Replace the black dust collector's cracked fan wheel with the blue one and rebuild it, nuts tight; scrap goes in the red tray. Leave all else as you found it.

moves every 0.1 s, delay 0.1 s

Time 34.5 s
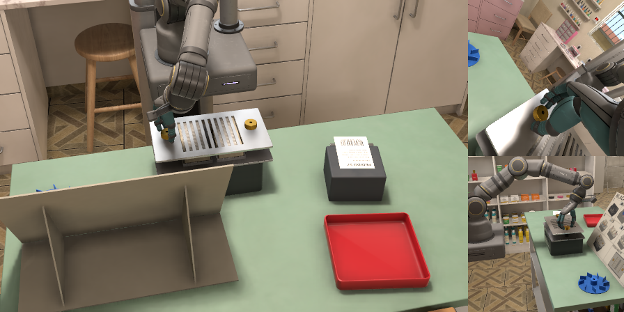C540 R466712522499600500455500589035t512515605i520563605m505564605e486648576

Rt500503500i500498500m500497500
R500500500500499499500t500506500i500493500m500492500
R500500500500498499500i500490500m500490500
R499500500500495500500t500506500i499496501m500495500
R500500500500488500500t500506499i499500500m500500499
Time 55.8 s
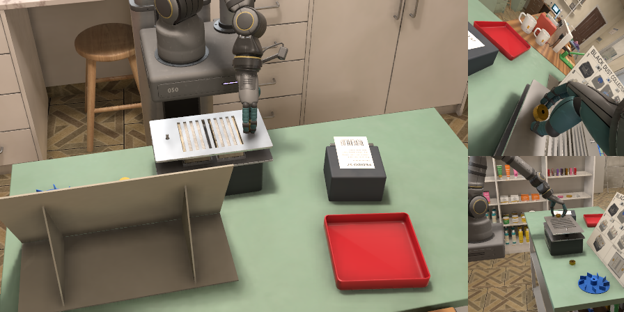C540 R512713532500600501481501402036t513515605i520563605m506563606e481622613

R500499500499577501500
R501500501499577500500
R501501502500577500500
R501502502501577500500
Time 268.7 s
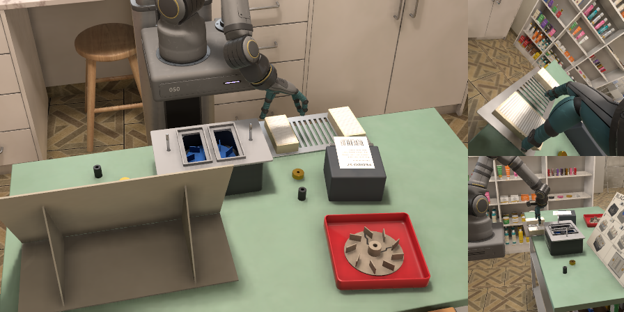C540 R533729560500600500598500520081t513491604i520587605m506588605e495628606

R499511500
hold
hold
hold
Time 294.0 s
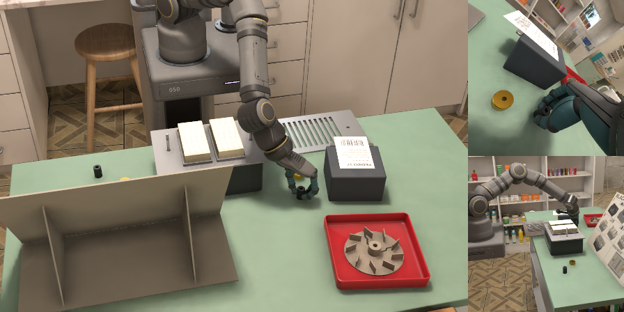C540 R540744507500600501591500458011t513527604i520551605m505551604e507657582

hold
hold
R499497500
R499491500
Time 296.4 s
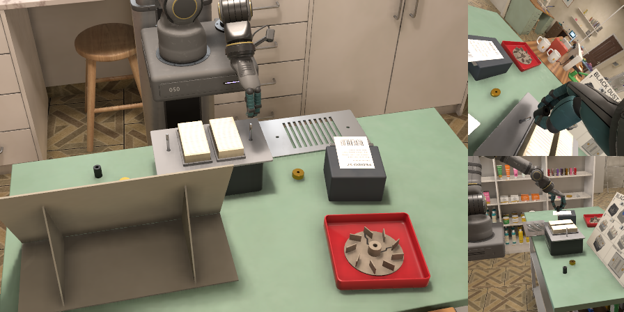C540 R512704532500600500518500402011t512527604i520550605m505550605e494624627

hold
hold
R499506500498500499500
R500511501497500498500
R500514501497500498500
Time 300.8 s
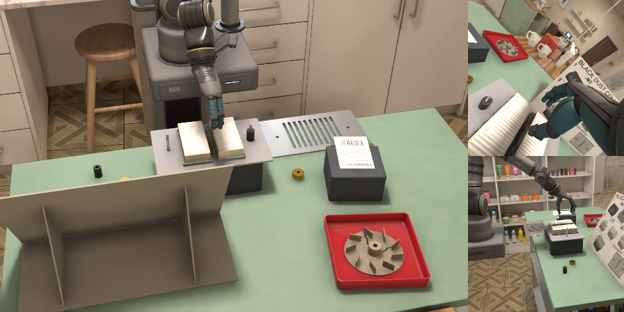C540 R489703522502600497517497401048t513509605i520569605m506569605e479620618

R426514490501516501500e504505480
R425517494501518501500e504506478
R426519498501518500500e502507476
R427522502501518500500
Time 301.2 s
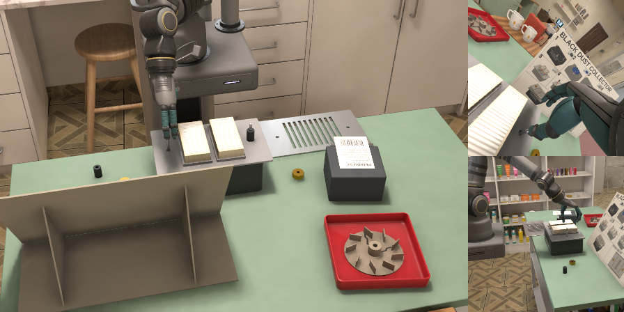C540 R469706519501600497504497400048t513509605i520569605m506569605e479621612

R429525507501518500500
R431529511501519501500
R434533516501519501500
R438537518501518501500
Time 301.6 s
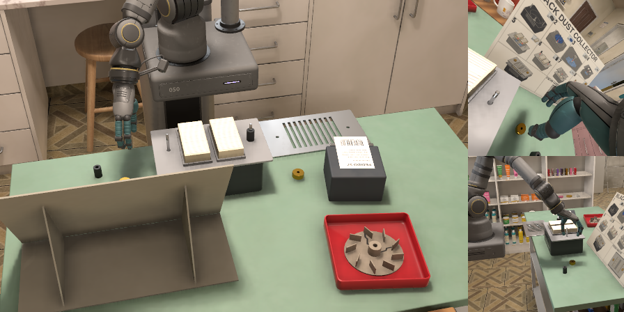C540 R443714520501600498482499402048t513509605i520569605m506569605e477624603

R448543518501517500500e487515469
R461545515501515500500
R476539511501511500500
R487529506
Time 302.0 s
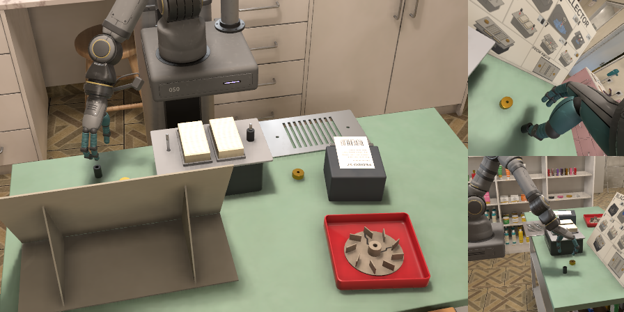C540 R426727526501600499464500407048t513509605i520569605m506569605e473628594

R495518502
R498511500
hold
hold
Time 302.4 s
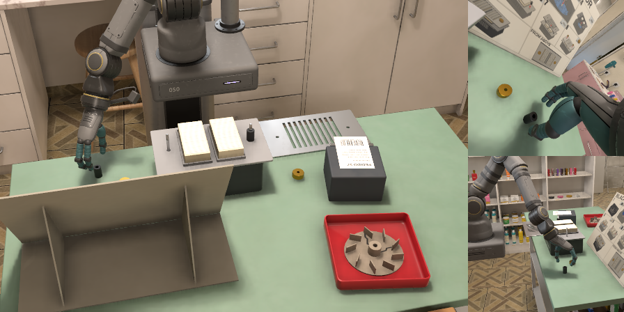C540 R423735527501600500459500409048t513509605i520569605m506569605e473632588

hold
hold
R501511500t500504500i500497500m500497500
R502521501t500509500i500492500m500492500
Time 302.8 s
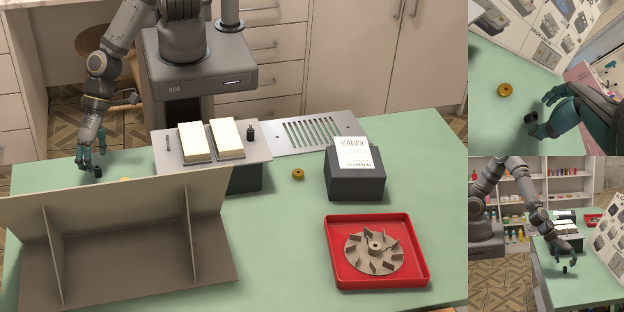C540 R423735527501600500459500409048t513509605i520569605m506569605e473633588

R501525501t500513500i500488500m500488500
R500521500t500512500i500488500m500488500
R500514500t500511500i500487500m500488500
R500508500i500494500m500495500
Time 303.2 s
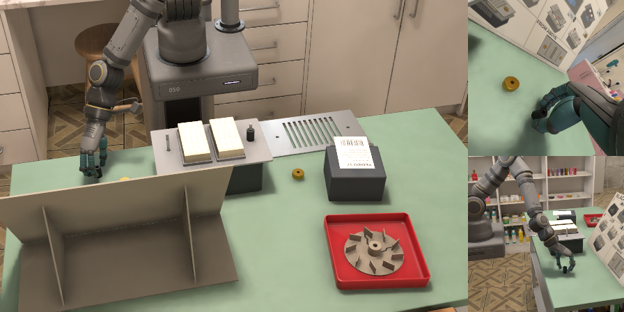C540 R423742528501600500459500409023t513521605i520557606m506557605e475637583

Ri500495500m500495500
Rt500501499m500499499
Rt500505498i499496499m500497499
Rt501511496i499494498m500496498
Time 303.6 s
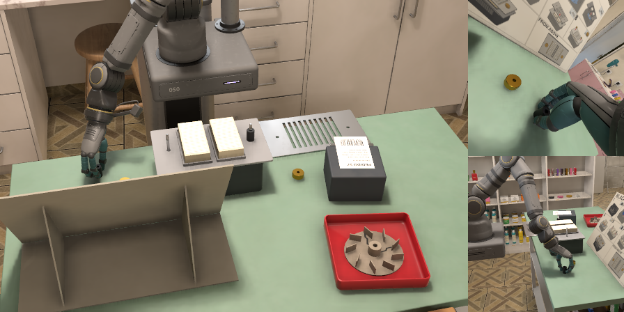C540 R423744528501600500459500409014t513525605i520551606m506552605e475639581

Rt501513496i499493498m499495498
Rt501510497i499495498
Rt501508498
Rm500496499
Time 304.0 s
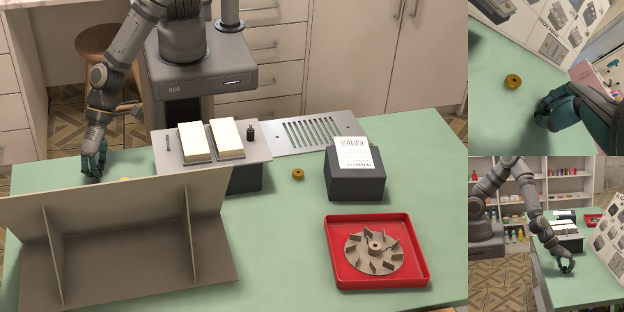C540 R423744528501600500459500409011t513527604i520550605m505552605e475639581

hold
hold
R500497499
R501491499500499500500
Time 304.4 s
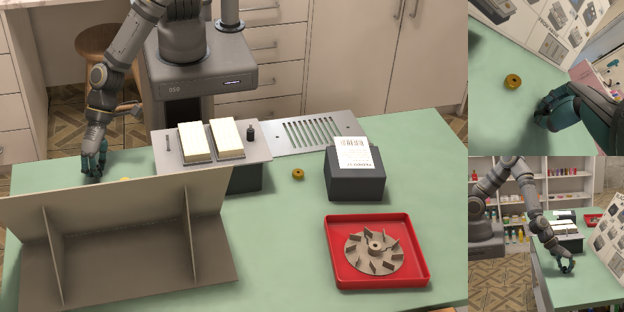C540 R423744528501600500459500409011t513527604i520550605m505551605e475639581

R508475499500494500500
R516459499500489500500
R527448498500484500500
R535445497500482500500
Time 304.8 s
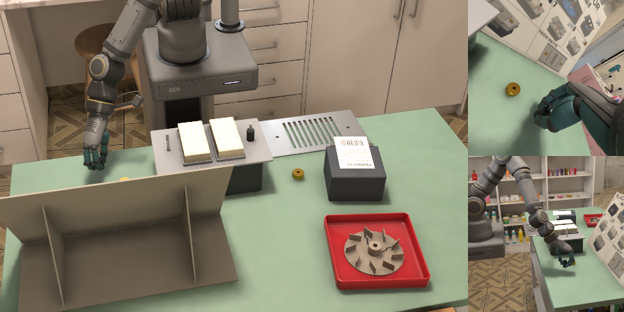C540 R426736527501600500465500406011t513527604i520550605m505551605e474634586

R542447496500481500500t501510497i499495498m500495498
R546449496500480500500t501512497i499494498
R550452496500480500500t501512496
R552454495501480500500
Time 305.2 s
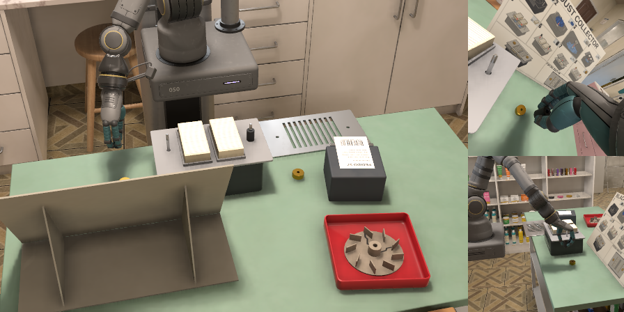C540 R440719526500600499486499401011t513527604i520550605m505551605e473624602

R554457495501480500500m500494497
R554461495501481500500i499493498
R550470496501483500500
R543480496500485500500
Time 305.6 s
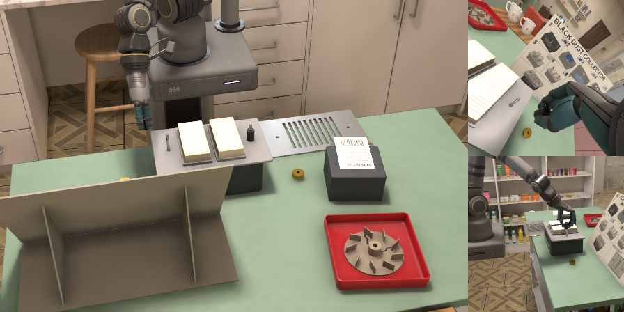C540 R457705524500600500507500400011t513527604i520550605m505551605e471620614

R530494498
R516504498
R507508499
R501508499
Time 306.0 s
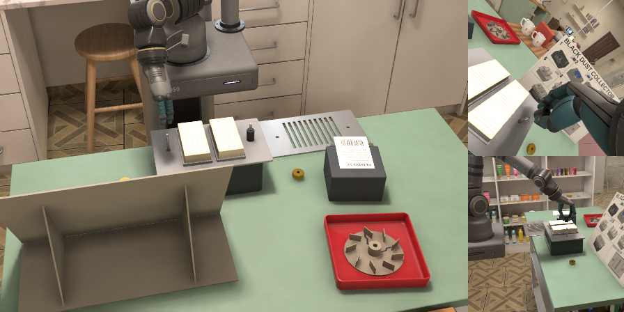C540 R466703523500600500518500402011t513527604i520550605m505551605e470620617

R500505500
hold
hold
hold
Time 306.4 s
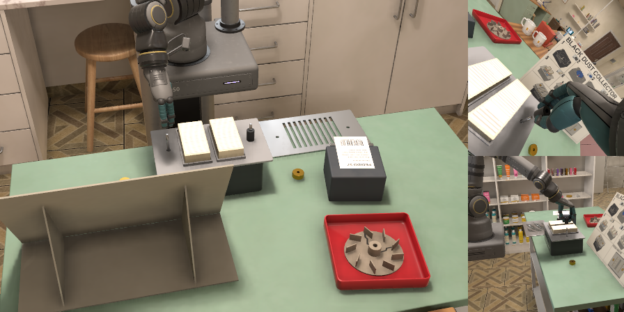C540 R466705523500600500518500402011t513527604i520550605m505551605e471620616

R500506500499499500500
R500512500497499500500
R500514500
R499512500
R499511500
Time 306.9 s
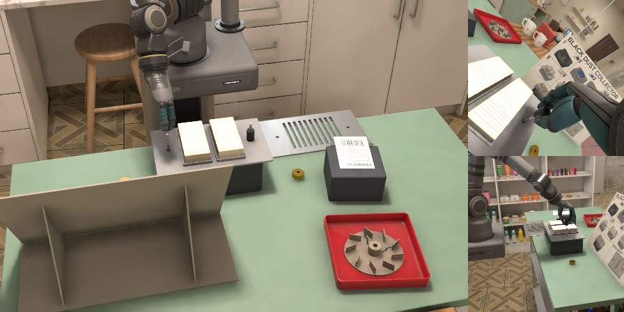C540 R466707523500600498519498402011t513527604i520550605m505551605e472620615

R499511500
R500516499
R499521499
R500526500
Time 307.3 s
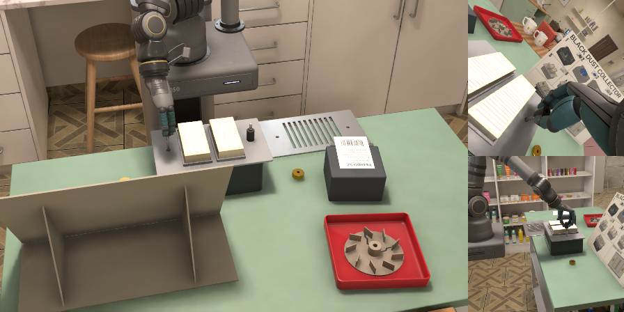C540 R466710523500600497519497402011t513527604i520550605m505551604e473621613

R500527500
R500523500
R500516500
hold
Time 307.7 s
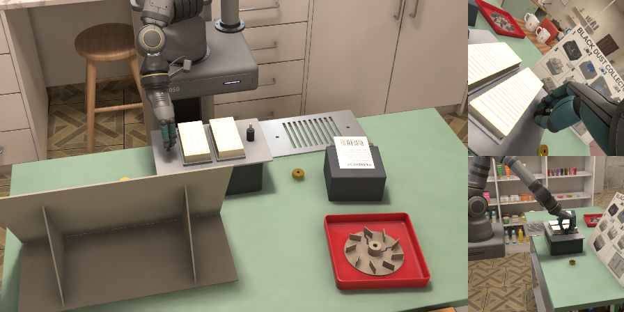C540 R466719523500600497519497402011t512527604i520550605m505551605e475622607

hold
R500501500
hold
hold
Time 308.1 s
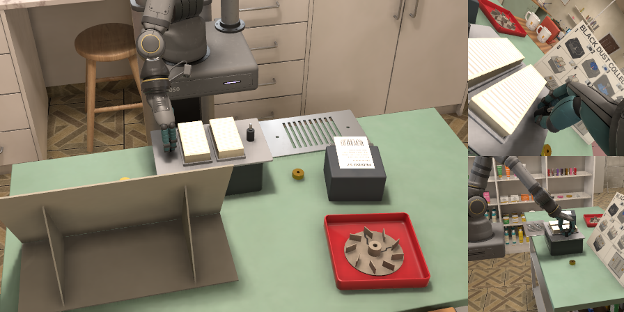C540 R466721523500600497519497402011t512527604i520550605m505551605e476623606

hold
R500499500t501506499i499497499m500497499
R500498500t500499500i500499500m500499500
R500496500i500501500m500501500
R500492500t500498500i500502500m500502500
R500487500t500498500i500502500
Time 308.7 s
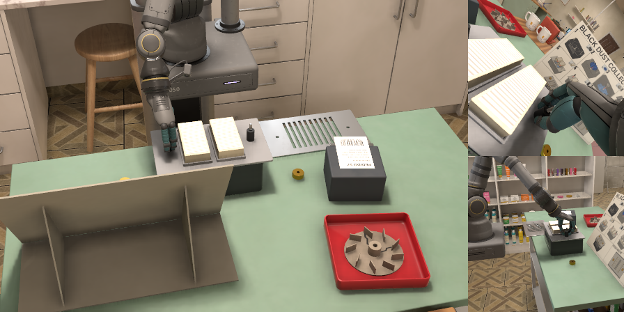C540 R466721523500600497519497402014t512526604i521551606m505553605e476623606

R499482500t500497500i500503500m500502500
R499476500t500495500i500508500m500506500
R500470499
R500466499m500504500
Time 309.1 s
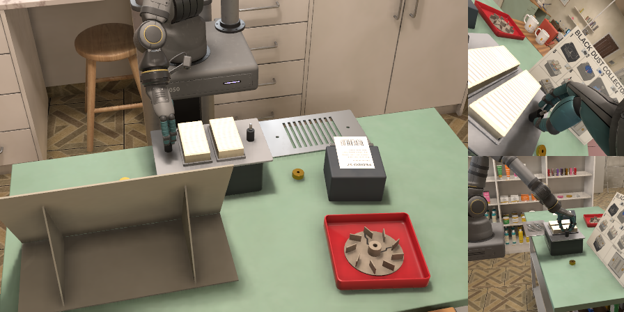C540 R466715523500600497519497402022t512522604i520556605m505557605e474622609

R499465500t501498500
R499474500
hold
hold
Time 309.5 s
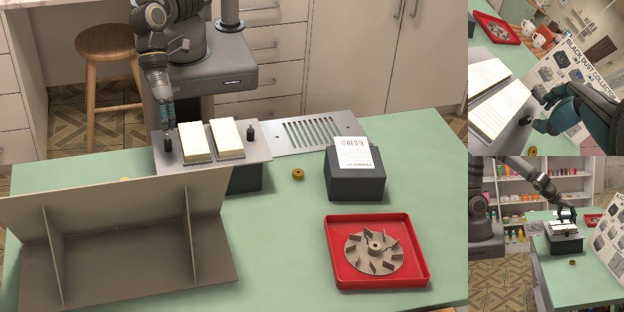C540 R466705524500600497519497402027t513520604i520560605m505560605e470620616

hold
hold
hold
B497500500
B487502500
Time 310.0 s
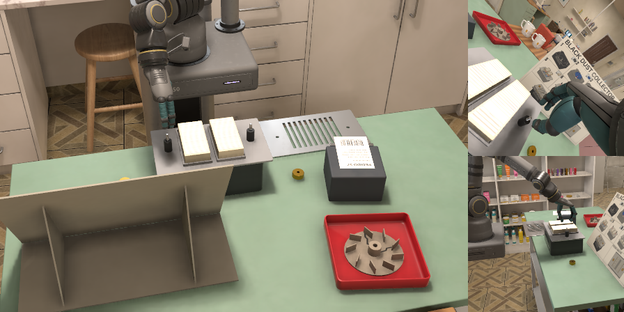C540 R466704524500600497519497402028t513519604i520560605m505560605e470620617

R499499500 B474505500
B461508500
B450510500
B443512500
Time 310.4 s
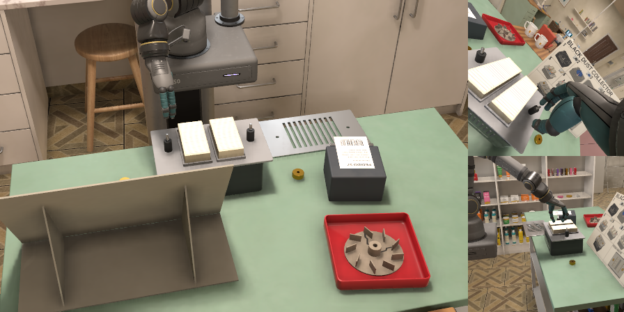C540 R466704533500600497519497402028t513519604i520560605m505560605e470620627

B439512500
B438512500
B441512500
B448511500
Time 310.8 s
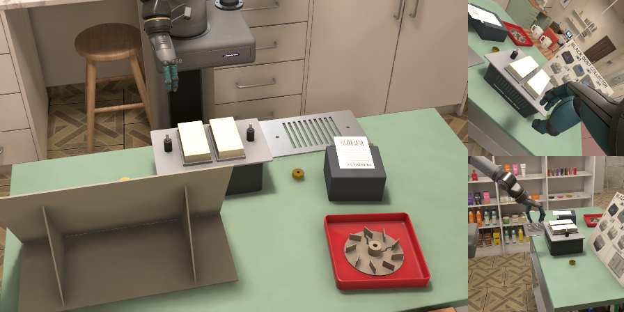C540 R466704562500600497519497402028t513519604i520560605m505560605e469620653

B457508501
B469506501
B483503500
hold
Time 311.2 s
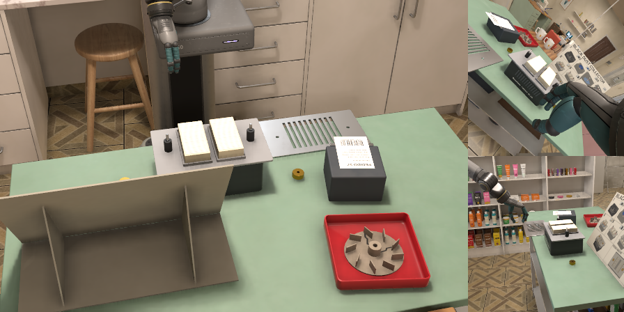C540 R466704579500600497519497402028t513519604i520560605m505560605e469620672

hold
hold
hold
R500500500
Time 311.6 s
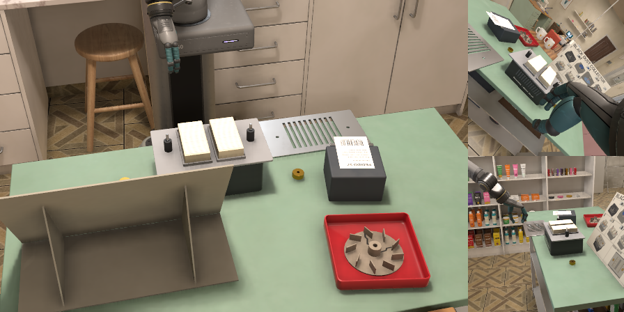C540 R466704579500600497519497402028t513519604i520560605m505560605e469620673

R503503499501497503500
R512510499501488511500
R526520499502475523500
R542530500502459536500
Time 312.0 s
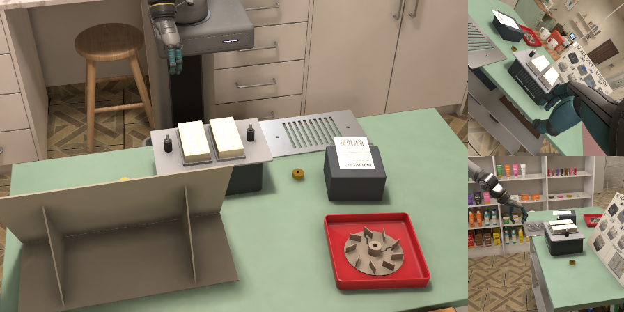C540 R467706579494600498525499403028t513519604i520560605m505560605e470620672

R557538501502443549500e547511482
R571542503500429559500e561517485
R585543506497416565500e572524494
R598542511494407568500
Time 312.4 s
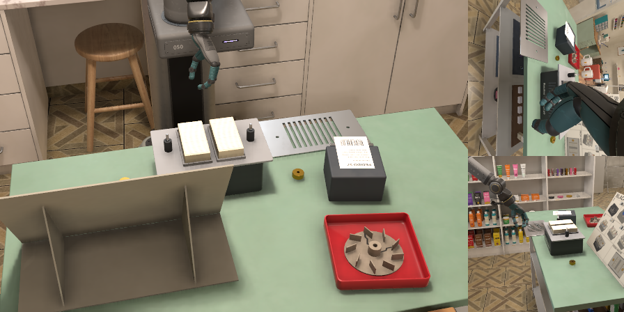C540 R481716579455588487565522428028t513519604i520560605m505560605e482623667

R608541519492402567500
R612540530491402564500
R609540540491407558500
R596538547491417550500
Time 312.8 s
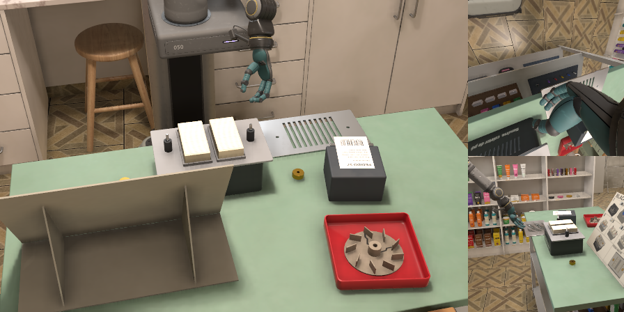C540 R518729582458539418557581510028t513519604i520560605m505560605e506633670

R578534547492431540500
R555527539494449529500
R533517526496469517500
R516509513498485508500
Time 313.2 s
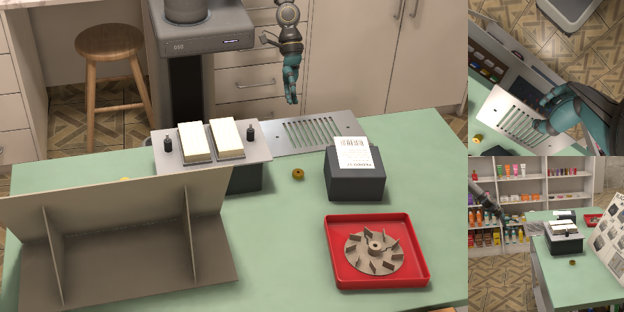C540 R544739596512525404502597525028t513519604i520560605m505560605e519643683

R506503505499494503500
hold
hold
hold
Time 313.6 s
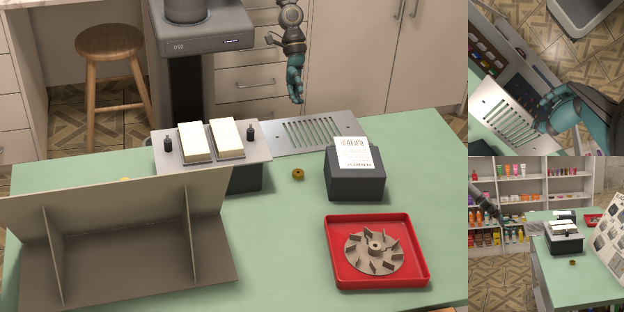C540 R547740598520524405495597524028t513519604i520560605m505560605e521646686

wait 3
R500510490498501499500t500504500i500494500m500495500
R501519481496501499500
R503521471495501499500t500504500i500494500m500495500
R504516468t500504500m500497500
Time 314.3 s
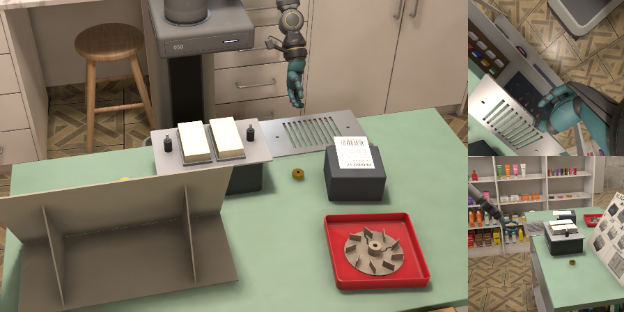C540 R547743595519522404495598521020t513522604i520555606m505556605e523649685

R504509469t500502500
R504505474t500506499i499496499m500497499
R502502482t500499500i499500500m500499500
Rt500503499i499498499m500498499
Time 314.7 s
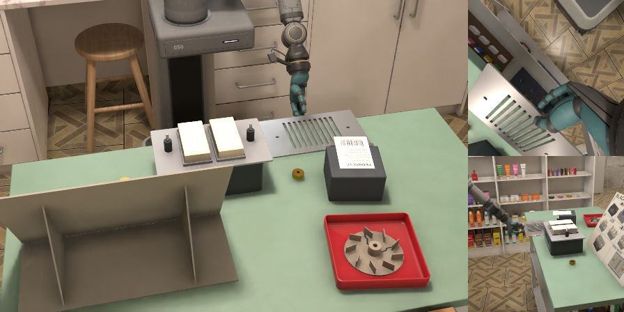C540 R549747585519520404496598519013t513526604i520552605m505553605e527656679

Rt500499501i500502501m500501501
Ri500501500
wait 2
Rt500505500i500495500m500494500
Rt500506500i500496500
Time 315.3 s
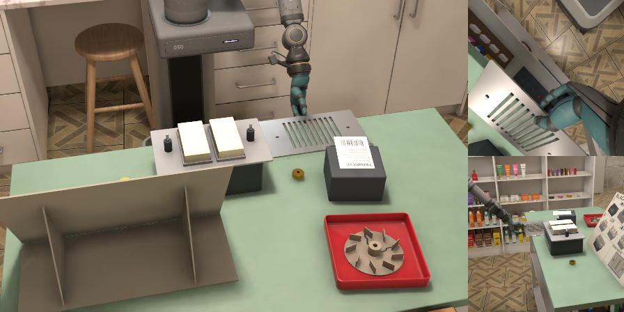C540 R549747584519520404496598519014t513526605i520553605m505553606e527656677

Ri500495500m500494500
Rt500505500i500496500m500499499
Rt500505500i501500500
Rt500505500i500501500
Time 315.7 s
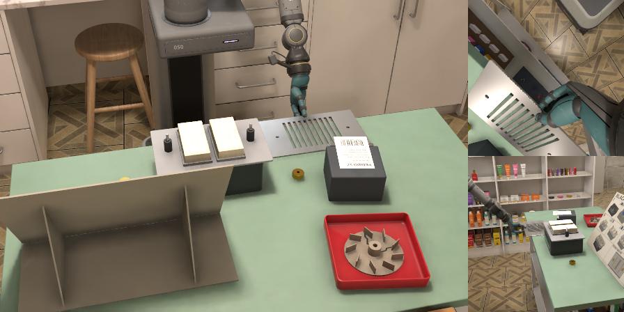C540 R549747584519520404496598519004t513532605i520548606m506549606e527656677

Rt501509497i499494498m499493498
Rt503527485i496483493m499484492
Rt507539470i495475487m498476486
Rt508542465i495474485m499475483
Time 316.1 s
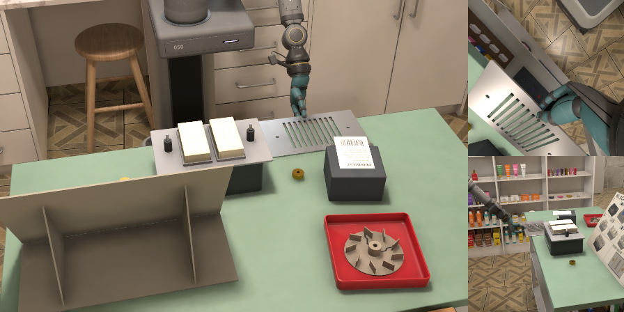C540 R549747584519520404496598519000t512536604i518548605m502547605e527656677

Ri497474485
Rt508540467
R499500500499500500500
R499501500494500499500
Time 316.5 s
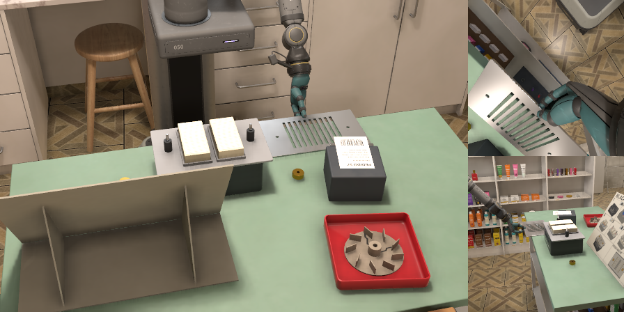C540 R549747584519520404496598519000t514537603i520547605m506547605e527656677

R499500500487500497500
R499498500480500495500
R499495500476500495500
R500492500475499494500
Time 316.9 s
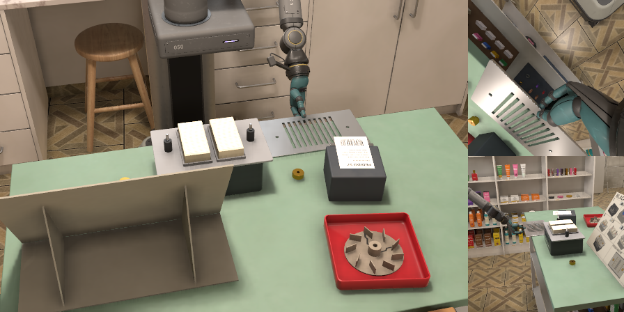C540 R549747584519509402498600509000t514536604i520546605m506546605e531665686

R502487500476499494500
R502483500482499495500
R501480500488499497500t507542465i495477486m498477484
R500480499
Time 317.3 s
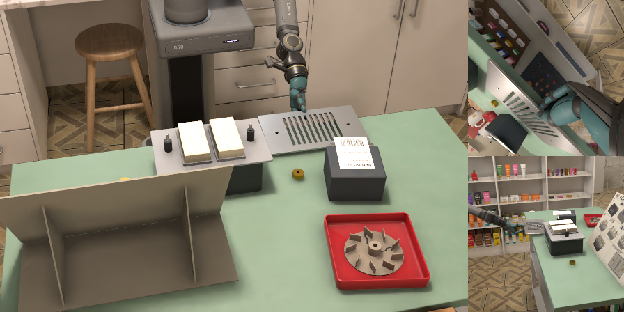C540 R549743584519483403503599483000t514534604i519545605m506546605e531688702

R499484499
R500488499t508543465i495479488m498478486
R499493499
hold
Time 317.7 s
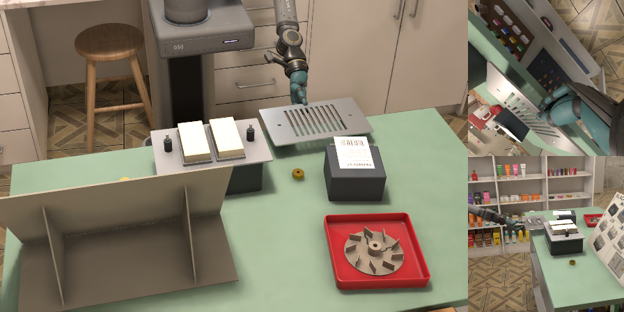C540 R549738584520480404504598480000t513534604i519545604m505546604e530689705

hold
hold
R499485499
R497471498498501499500
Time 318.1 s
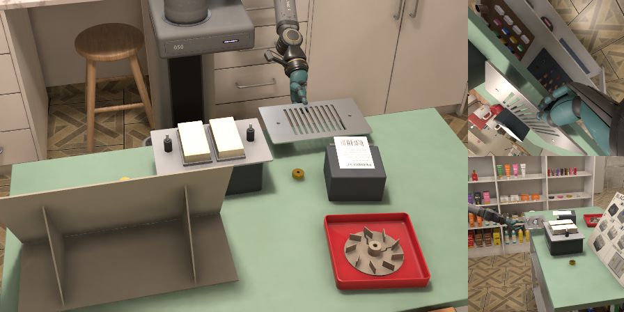C540 R549737584519480404504598480000t513534604i520545604m505546605e530688705

R494456496
R490448493
R484444490
R478444486
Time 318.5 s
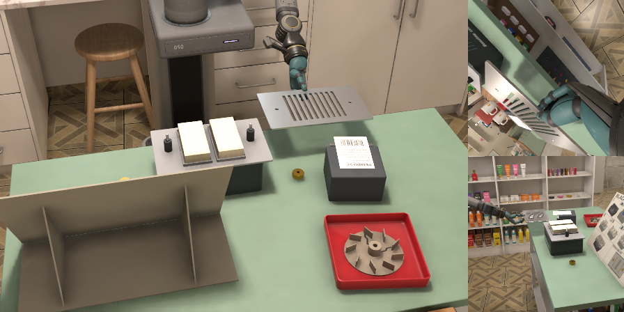C540 R548724583519479404504598479000t513534604i520545604m505546605e530679705

R471448482e491449485
R466453478499501499500e490452481
R461458475e490459478
R457463473e491468476
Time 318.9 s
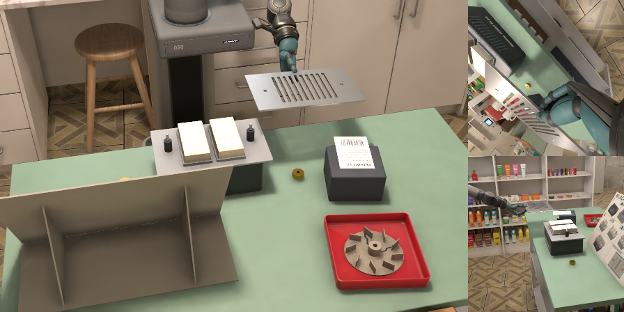C540 R539708577518479404504598479000t513534604i520545604m505546605e528662700

R454469471e492473473
R452475470499501500500e493479470
R450480469e494483467
R448485468e495488464
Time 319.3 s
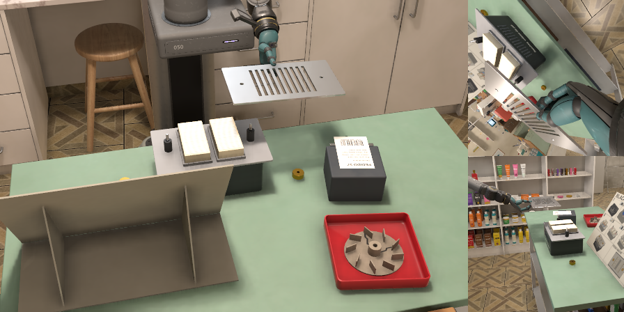C540 R524699568518479404504598479000t513534604i520545604m505546605e524651692

R448490468499501499500e496492461
R447494467e496497458
R447498467499501499500e496501455
R447503468e495506453
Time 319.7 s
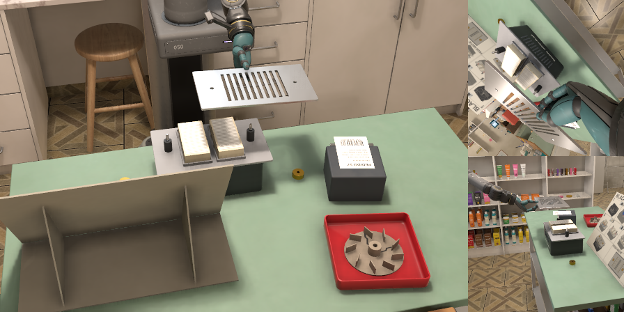C540 R508696558517478404505598479000t513534604i520545604m505546605e522648679

R448509469e495511451
R450515470499501500500e494516451
R458521474e495521455
R467526480499501499500e497524463
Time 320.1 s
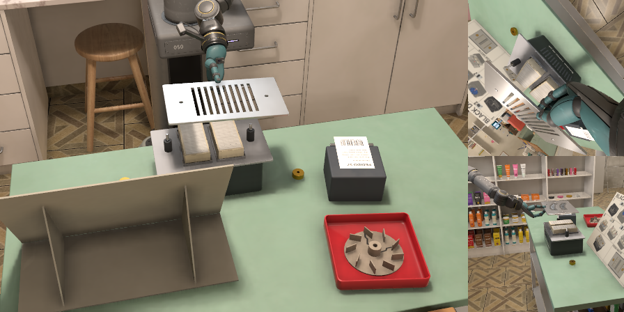C540 R492699548516478404505598479000t513534604i520545604m505546605e520650664

R480525489e500522475
R489520495e502518485
R496512498
R498508500
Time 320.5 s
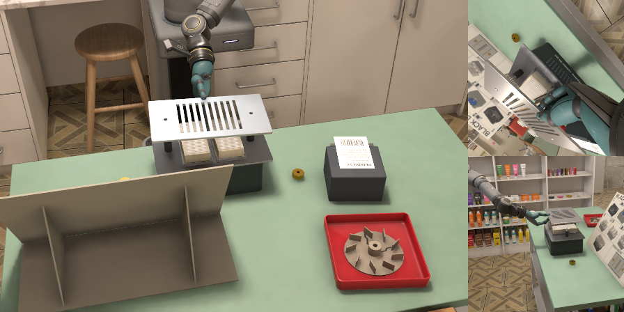C540 R486707545515478404505598478000t513534604i520545604m506546605e520657654

hold
hold
hold
hold
hold
